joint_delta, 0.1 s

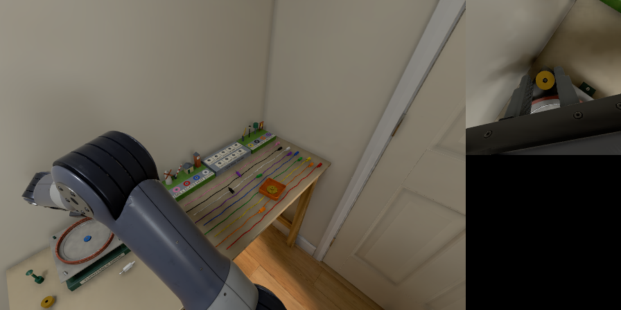R joints -23 42 72 -30 54 76, 619 138 870, 37 -28 -88, -61 -79 0, 32. Torso joints 390. Base. Camera 6 97 1428, 59 -52 -62, -66 -75 0

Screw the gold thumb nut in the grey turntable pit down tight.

R532455576561362232500 B500500500
